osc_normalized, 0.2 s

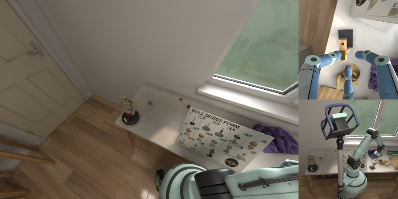R -9 -472 186, 2 5 -100, 76 -65 -2, 36, tips 0 -26 147, 22 13 147, -22 13 147. Base. Camera 45 202 790, 61 -6 -79, -10 -99 0

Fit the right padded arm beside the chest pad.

[-0.089, -0.128, -0.038, -0.001, 0.003, 0.014, 0.49, 0.000, 0.000, 0.000, 0.000, 0.000, 0.000, 0.000, 0.000, 0.000, 0.000, 0.000, 0.000]
